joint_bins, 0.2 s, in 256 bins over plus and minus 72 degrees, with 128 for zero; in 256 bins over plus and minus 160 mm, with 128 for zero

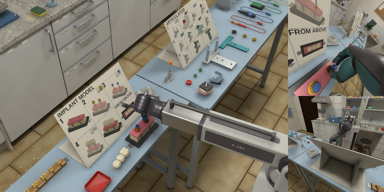R joints -7 89 136 -36 -84 84, 706 -29 975, 1 1 -100, 26 -97 -1, 23, tips 15 28 122, 24 66 123, 6 67 123, -9 31 78, -18 32 70. Torso joints 689. Base. Camera 118 890 2227, 38 -59 -71, -84 -54 -1

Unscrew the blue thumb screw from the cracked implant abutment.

128 128 164 131 103 162 64 128 128 128 128 128 128 128 128 128 128 128 128 128 128 128 128 128 128 128
